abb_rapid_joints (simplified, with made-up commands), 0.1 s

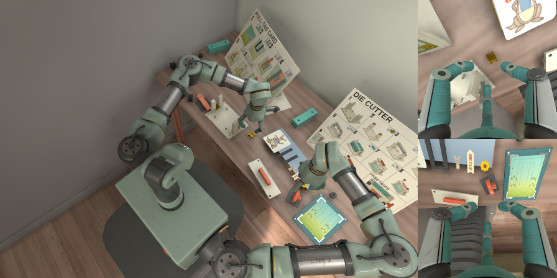R joints 110 45 -104 116 -109 102 -15, 437 -207 185, 0 0 -100, -61 -79 0, 45, tips 0 -31 146, 27 15 147, -26 15 147. L joints 96 26 -106 89 -112 92 -66, 542 129 84, 0 0 -100, -17 -98 0, 56, tips 0 36 146, 31 -18 147, -31 -18 147. Torso joints 328. Base. Camera -32 -221 1110, 32 37 -87, 74 -68 -1
T_ROB_R: MoveAbsJ [110.4,45.1,-103.6,116.1,-108.5,101.9,-15.2], v10, fine, tool0;
T_ROB_R: g_MoveTo 45.4;
T_ROB_R: Set_thumb [0.0,-30.8,146.4];
T_ROB_R: Set_index [26.8,15.5,146.7];
T_ROB_R: Set_middle [-26.4,15.0,146.7];
T_ROB_L: MoveAbsJ [96.2,26.5,-105.6,89.0,-111.7,92.0,-66.2], v10, fine, tool0;
T_ROB_L: g_MoveTo 56.0;
T_ROB_L: Set_thumb [0.0,35.7,146.1];
T_ROB_L: Set_index [31.2,-18.2,146.7];
T_ROB_L: Set_middle [-31.1,-18.3,146.8];
Set_torso [328.0];
Set_base [0.0,0.0,0.0];

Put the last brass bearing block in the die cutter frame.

T_ROB_R: g_MoveTo 46.0;
T_ROB_R: Set_thumb [0.0,-30.7,146.7];
T_ROB_R: Set_index [26.8,15.1,146.8];
T_ROB_R: Set_middle [-26.8,15.1,146.8];
T_ROB_L: g_MoveTo 54.1;
T_ROB_L: Set_thumb [0.0,37.7,146.6];
T_ROB_L: Set_index [27.1,-15.7,147.7];
T_ROB_L: Set_middle [-27.0,-15.8,147.8];
